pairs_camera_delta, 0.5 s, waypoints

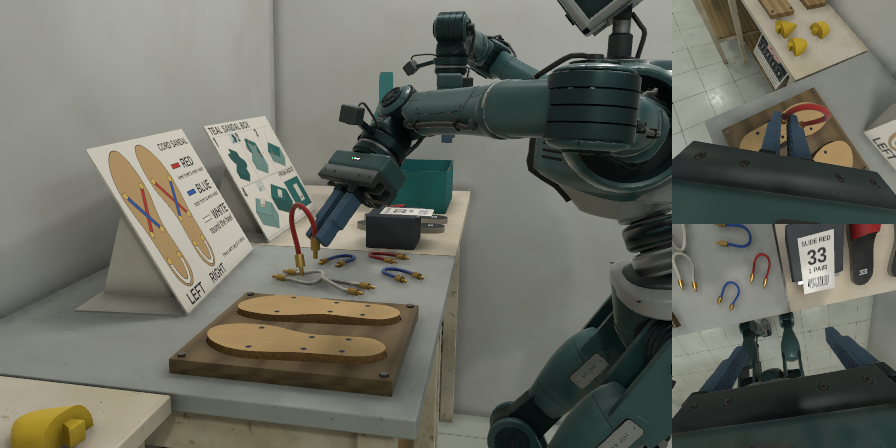R 229 -183 1368, 0 98 21, 21 -21 95, 110. L -19 13 863, -55 79 -27, -61 -16 77, 10. Base. Camera 375, 0 -98 -21

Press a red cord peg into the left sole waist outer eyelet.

L: position x=-25 y=+61 z=+1 rotation rx=+0.2 ry=+0.3 rz=+0.5 grip=-9 | base forward=+0 left=+0 turn_left=+0.0
